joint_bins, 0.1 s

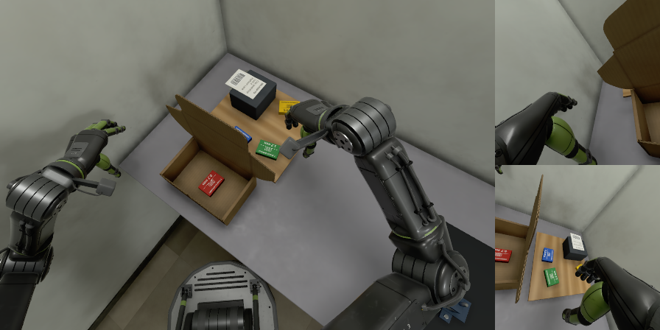R joints 61 61 -30 108 73 -91 18, 487 -316 214, 0 1 -100, 96 28 0, 66, tips 15 6 125, 21 87 126, 4 87 125, -13 88 122, -28 89 109. L joints 48 27 -32 125 22 -99 38, 516 135 179, 32 -2 -95, -94 11 -32, 96, tips 15 12 123, 21 -106 124, 4 -106 125, -13 -107 122, -28 -104 102. Torso joints 365. Base. Camera 223 -203 710, 39 2 -92, -7 -100 -5

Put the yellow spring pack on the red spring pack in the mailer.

130 118 122 111 114 133 129 176 128 128 128 128 128 128 128 128 128 128 128 128 128 128 128 128 128 128 128 128 128 128 255 128 128 128 128 128 128 128 128 128 128 128 128 128 128 128 128 128 128 128
